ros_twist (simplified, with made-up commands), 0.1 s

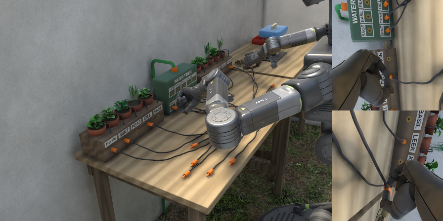R 516 -491 866, 30 -67 -68, 81 55 -19, 3, tips 18 34 106, 19 58 108, 7 45 63, -10 43 56, -22 42 51. L 526 244 905, 43 51 -74, -73 68 5, 0, tips 18 -40 106, 19 -53 108, 7 -44 73, -10 -40 65, -21 -39 59. Base. Camera -141 1270 1524, 53 -73 -44, -83 -56 -6

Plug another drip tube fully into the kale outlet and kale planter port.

right_twist: {linear: {x: 0.008, y: -0.002, z: -0.002}, angular: {x: -0.01, y: 0.02, z: 0.04}}
right_gripper: {position: 0.000}
right_thumb: {thumb_x: 0.000, thumb_y: 0.000, thumb_z: 0.000}
right_index: {index_x: 0.000, index_y: 0.000, index_z: 0.000}
right_middle: {middle_x: 0.000, middle_y: 0.000, middle_z: 0.000}
right_ring: {ring_x: 0.000, ring_y: 0.000, ring_z: 0.000}
right_little: {little_x: 0.000, little_y: 0.000, little_z: 0.000}
left_twist: {linear: {x: 0.011, y: -0.010, z: 0.002}, angular: {x: 0.01, y: -0.02, z: -0.05}}
left_gripper: {position: 0.000}
left_thumb: {thumb_x: 0.007, thumb_y: -0.011, thumb_z: -0.017}
left_index: {index_x: 0.002, index_y: 0.014, index_z: -0.014}
left_middle: {middle_x: 0.000, middle_y: 0.001, middle_z: -0.013}
left_ring: {ring_x: 0.000, ring_y: 0.000, ring_z: 0.000}
left_little: {little_x: 0.000, little_y: 0.000, little_z: 0.000}
cmd_vel: {linear: {x: 0.000, y: 0.000}, angular: {z: 0.00}}
